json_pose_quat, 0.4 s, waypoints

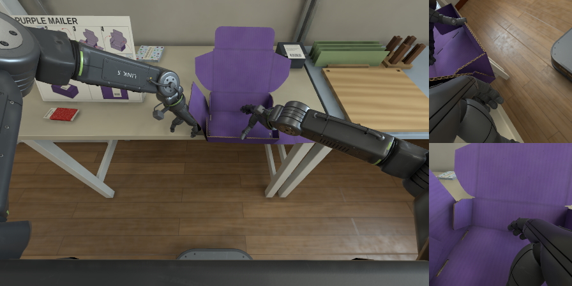R 543 -88 879, 0 65 -76, 99 -12 -10, 81, tips 12 -29 91, 18 108 92, 3 108 93, -11 108 90, -25 103 72. L 520 109 863, -1 36 -93, -1 93 36, 57, tips 12 -5 105, 17 -74 106, 4 -74 105, -10 -75 102, -23 -76 91. Base. Head 0 55. Camera 126 0 1373, 56 0 -83, 0 -100 0
{"right": {"position": [0.543, -0.088, 0.879], "rotation": [0.262, -0.714, -0.610, -0.223], "gripper": 0.081, "thumb": [0.012, -0.029, 0.091], "index": [0.018, 0.108, 0.092], "middle": [0.003, 0.108, 0.093], "ring": [-0.011, 0.108, 0.090], "little": [-0.025, 0.103, 0.072]}, "left": {"position": [0.520, 0.109, 0.863], "rotation": [0.002, 0.005, -0.983, -0.182], "gripper": 0.057, "thumb": [0.012, -0.005, 0.105], "index": [0.017, -0.074, 0.106], "middle": [0.004, -0.074, 0.105], "ring": [-0.010, -0.075, 0.102], "little": [-0.023, -0.076, 0.091]}, "base": [0.000, 0.000, 0.000], "head": [0.003, 0.968]}

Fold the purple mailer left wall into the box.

{"right": {"position": [0.543, -0.087, 0.879], "thumb": [0.012, -0.029, 0.090], "middle": [0.003, 0.107, 0.093], "little": [-0.025, 0.103, 0.073]}, "left": {"position": [0.520, 0.120, 0.859], "rotation": [0.001, -0.004, -0.988, -0.155], "gripper": 0.052, "thumb": [0.012, -0.008, 0.105], "index": [0.017, -0.070, 0.106], "middle": [0.004, -0.070, 0.105], "ring": [-0.010, -0.071, 0.102], "little": [-0.023, -0.072, 0.091]}}
